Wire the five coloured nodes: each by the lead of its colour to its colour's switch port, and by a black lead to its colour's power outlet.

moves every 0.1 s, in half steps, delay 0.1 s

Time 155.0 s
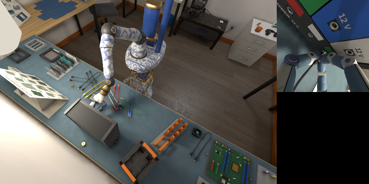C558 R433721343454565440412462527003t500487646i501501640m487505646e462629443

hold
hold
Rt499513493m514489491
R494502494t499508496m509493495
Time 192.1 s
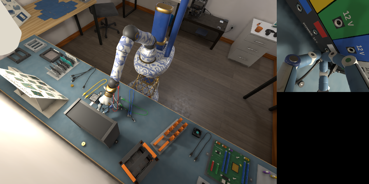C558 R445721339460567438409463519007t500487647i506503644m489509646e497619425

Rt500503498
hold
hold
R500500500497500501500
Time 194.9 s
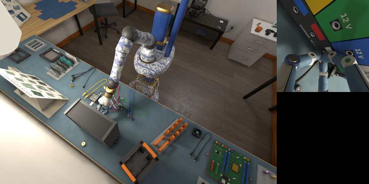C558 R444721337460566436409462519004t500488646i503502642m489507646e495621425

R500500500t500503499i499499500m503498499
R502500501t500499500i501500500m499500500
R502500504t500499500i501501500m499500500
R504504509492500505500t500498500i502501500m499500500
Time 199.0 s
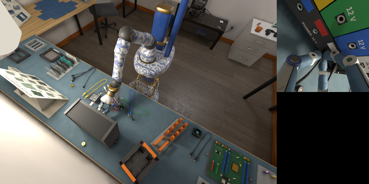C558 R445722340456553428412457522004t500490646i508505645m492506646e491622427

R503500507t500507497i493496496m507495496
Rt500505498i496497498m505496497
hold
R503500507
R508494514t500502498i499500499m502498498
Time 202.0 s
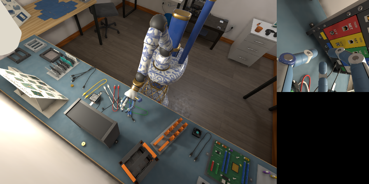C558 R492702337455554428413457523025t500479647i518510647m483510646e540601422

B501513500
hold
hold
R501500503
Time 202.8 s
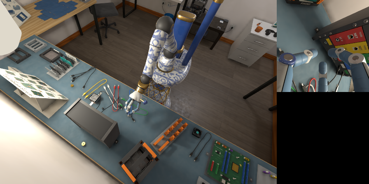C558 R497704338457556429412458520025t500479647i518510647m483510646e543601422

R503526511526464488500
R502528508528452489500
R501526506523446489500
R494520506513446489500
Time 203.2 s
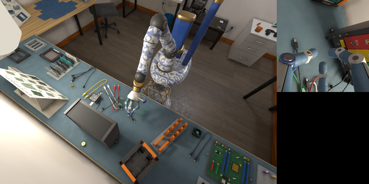C558 R499711340481572434408464487025t500479647i518510647m483510646e525607435

R489512503504446490500e340652632
R489512503497444489500e367678611
R493516503494442491500
R497522501492440498500
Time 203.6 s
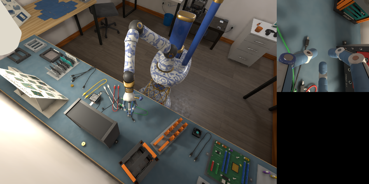C558 R498715341512576436418471451025t500479647i518510647m483510646e498639456

R500524500492442502500
R502526497491444504500
R505530496491454504500
R506532494492466502500
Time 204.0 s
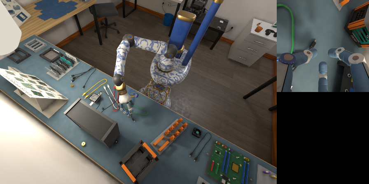C558 R499720341538572442445467424025t500479647i518510647m483510646e492662455

R506530494496482500500
R506524494498492499500
R505514496
hold
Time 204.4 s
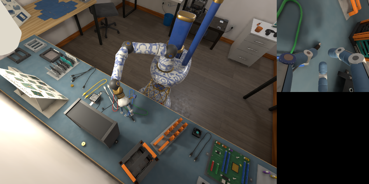C558 R500726340545570445455465418025t500479647i518510647m483510646e492668452

hold
hold
R505506496504500505500
R511512490509502508500
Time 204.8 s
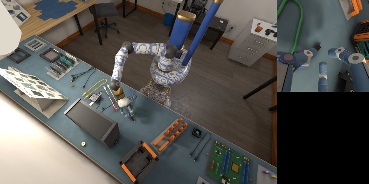C558 R501727340544571446455465418025t500479647i518510647m483510646e492667452

R515520483513502510500e503478472
R519526481514502511500e504478458
R519532481514502511500e506480459
R517530484511502509500
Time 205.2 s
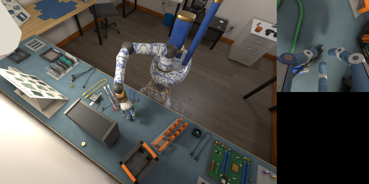C558 R504732336537579452456470415025t500479647i518510647m483510646e493662444

R511526490507500504500
R505520496503500502500
R501512498
hold
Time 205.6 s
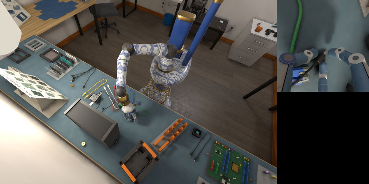C558 R505736335536582455457472414024t500481646i518510647m483510646e493662441

Rm499500500
hold
Rt500501501i497498500m501498501
Rt500503501i495497500m503497501
Rm504497500
Rt500504500i495497499m505497499
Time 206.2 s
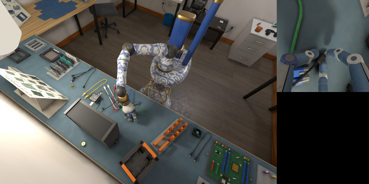C558 R505736335536582455457472414017t500484646i514508647m486509647e493662441

Ri498499499m502498499
Rt500504498i493496496m506496497
R499504497t500508496i488493493m512493493
Rt500511494i485491491m515491491
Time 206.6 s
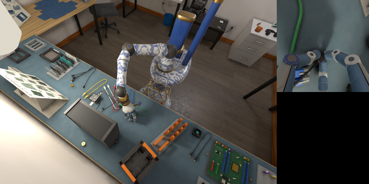C558 R505736335536582455457472414008t500487645i508505644m489507645e493662440

Rt500510495i488493493
hold
hold
hold
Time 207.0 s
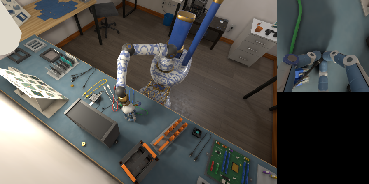C558 R505736335536582455457472415006t500488645i507504644m490507645e493662441

R495488504
R492472509500502500500
R484454514500504500500t500506498i493496496m507493496
R478440517498506499500
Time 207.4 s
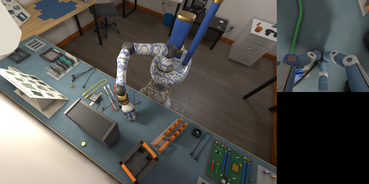C558 R503731337535582454455471415007t500487645i507504645m490507645e493659443

R464428525498514499500i493496495e503464542
R449424530498522499500
R436430531497532498500
R427440531495540497500
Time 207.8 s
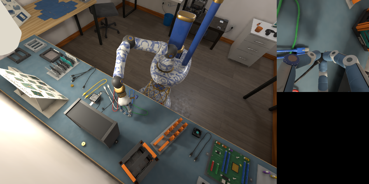C558 R493716342528581448442470424007t500487646i507504644m489506645e494650452

R424456528495542497500
R424466524494544499500e511472540
R428476522494544499500e511474535
R431480521494544499500
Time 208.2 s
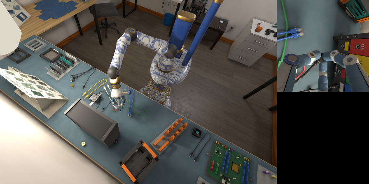C558 R477708347511578438421469447007t500487646i507504644m489507645e497643461

R431482521493544500500
R429482520493544500500t500507496i492495494m508493495
R429484520494544501500t500507497i493495495m507493496
R428486514494544501500m508493495
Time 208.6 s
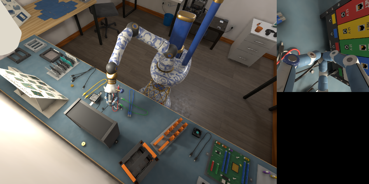C558 R462705352490575434409467476007t500487645i507504644m489506645e501634463

R428488510494544501500t500508496i491494494m510492494
R425492508496544502500t500510495i489493492m511491493
R428500498496540502500i488493492m512491493
R435506488496534502500e510484441
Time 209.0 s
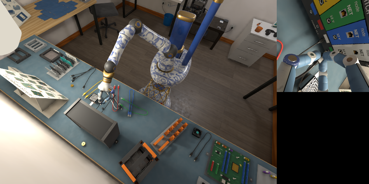C558 R446703353470572438406466506006t500487645i507504644m490506645e505626455

R447512479498524503500m511491493e501500444
R461518476501514503500e496510449
R474518477501508503500e496512460
R484516481e496512472
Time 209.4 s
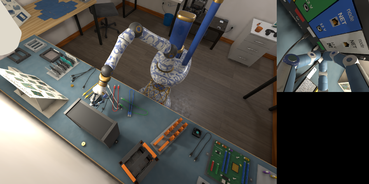C558 R436706349461571441408465518006t500487645i507504644m490506645e504628446

Rt500506497i493495495m506493496
R500502496500500500500
R501500498
R500500500
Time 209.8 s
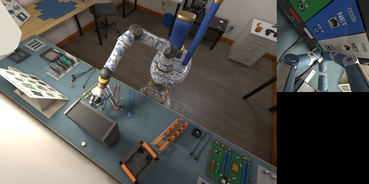C558 R435707347461571441408464519007t500486646i507504644m489506645e504629444

hold
hold
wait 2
R494502494504500498500
R490502489509500496500
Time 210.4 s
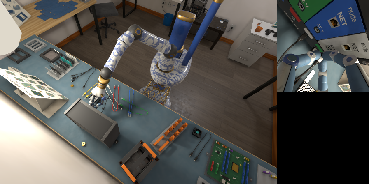C558 R435707348461571442408464519007t500486646i507504644m489506645e503630443

R491504488509500496500
R495502490507498497500
hold
hold
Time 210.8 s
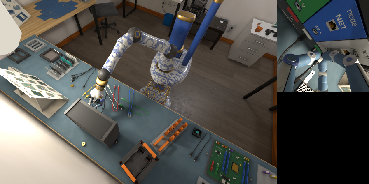C558 R433708345463575445407466516007t500486646i507504644m489506645e502633441

hold
hold
hold
hold
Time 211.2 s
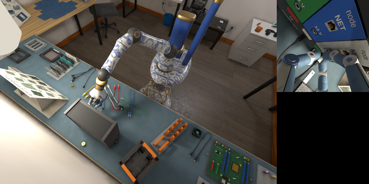C558 R433708345463575445407466516007t500486646i507504644m489506645e502633441

R498500499500502500500
R497502498
R496502495
R496500495t500508496i493495495m505494497
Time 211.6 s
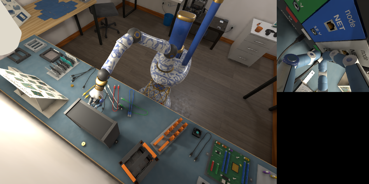C558 R433708345463575446407466517007t500486646i507503644m489506645e502633440

R497500493
R496500491t499509496i492494494m507493496
R495502490t499510495i491494493m510492494
R493504489t499512494i491493492m512492493
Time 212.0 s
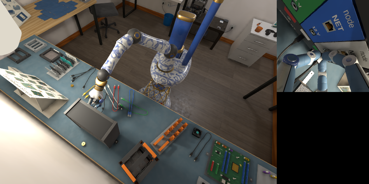C558 R432708345462575445408466517006t500486646i505502644m488504646e502634439

R494504487500500500500t499512494i492494493
R492506486t499512494i493495494
R492506486t499512494
Rt500511494i493497495m516494491
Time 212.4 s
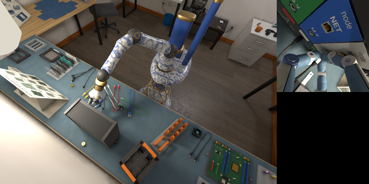C558 R432707344462574445408466517005t500486646i503501642m487504646e502634439

R492508486
hold
hold
hold
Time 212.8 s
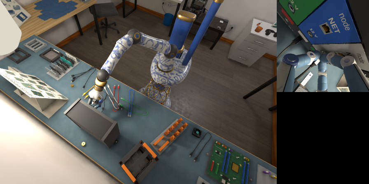C558 R432707343462574444408465517002t500486645i501500642m489505645e502634439

R498504496
R501502503
R501500503
R501498503
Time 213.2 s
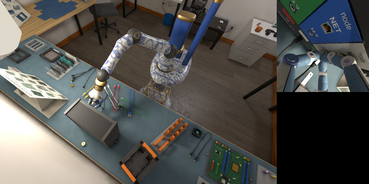C558 R432707344462574445408465517003t500487645i502501642m490506645e502633440

hold
Rt500508497i496498497m510493494
Rt500506497i498499498m508494495
hold
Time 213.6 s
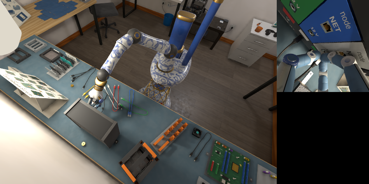C558 R432707344462575445408466517003t500487645i503501642m490506645e502633440

hold
R501500503
R502500504
hold
